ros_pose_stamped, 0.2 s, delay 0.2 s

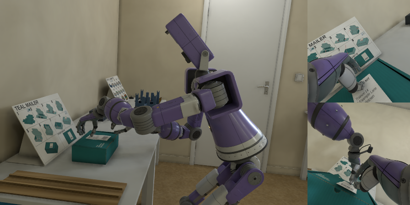R 523 -52 904, 81 25 -53, 54 0 84, 11, tips 16 33 124, 21 59 125, 4 60 125, -13 60 121. L 662 -44 876, 10 -14 -99, -95 29 -13, 35, tips 15 -26 123, 21 -75 126, 4 -76 125, -12 -75 122. Base. Camera 312 1285 1314, 1 -98 -19, -100 -2 6
right_pose: {position: {x: 0.5231, y: -0.0525, z: 0.9035}, orientation: {x: 0.573, y: 0.660, z: 0.414, w: 0.255}}
right_gripper: {position: 0.0114}
right_thumb: {thumb_x: 0.0155, thumb_y: 0.0328, thumb_z: 0.1240}
right_index: {index_x: 0.0215, index_y: 0.0589, index_z: 0.1252}
right_middle: {middle_x: 0.0038, middle_y: 0.0595, middle_z: 0.1249}
right_ring: {ring_x: -0.0128, ring_y: 0.0595, ring_z: 0.1212}
left_pose: {position: {x: 0.6616, y: -0.0444, z: 0.8763}, orientation: {x: 0.591, y: -0.802, z: 0.086, w: 0.004}}
left_gripper: {position: 0.0351}
left_thumb: {thumb_x: 0.0145, thumb_y: -0.0255, thumb_z: 0.1227}
left_index: {index_x: 0.0208, index_y: -0.0754, index_z: 0.1257}
left_middle: {middle_x: 0.0043, middle_y: -0.0758, middle_z: 0.1254}
left_ring: {ring_x: -0.0123, ring_y: -0.0749, ring_z: 0.1219}
base: {forward: 0.0000, left: 0.0000, turn_left: 0.000}

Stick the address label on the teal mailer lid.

right_pose: {position: {x: 0.5534, y: -0.1191, z: 0.8953}, orientation: {x: 0.560, y: 0.728, z: 0.318, w: 0.234}}
right_gripper: {position: 0.0000}
right_thumb: {thumb_x: 0.0148, thumb_y: 0.0378, thumb_z: 0.1240}
right_index: {index_x: 0.0215, index_y: 0.0513, index_z: 0.1253}
right_middle: {middle_x: 0.0038, middle_y: 0.0528, middle_z: 0.1250}
right_ring: {ring_x: -0.0128, ring_y: 0.0528, ring_z: 0.1213}
left_pose: {position: {x: 0.6551, y: -0.0414, z: 0.8696}, orientation: {x: 0.593, y: -0.802, z: 0.071, w: 0.012}}
left_gripper: {position: 0.0960}
left_thumb: {thumb_x: 0.0144, thumb_y: 0.0314, thumb_z: 0.1146}
left_index: {index_x: 0.0208, index_y: -0.1037, index_z: 0.1248}
left_middle: {middle_x: 0.0043, middle_y: -0.1039, middle_z: 0.1255}
left_ring: {ring_x: -0.0123, ring_y: -0.1012, ring_z: 0.1210}
base: {forward: -0.0001, left: -0.0002, turn_left: 0.000}
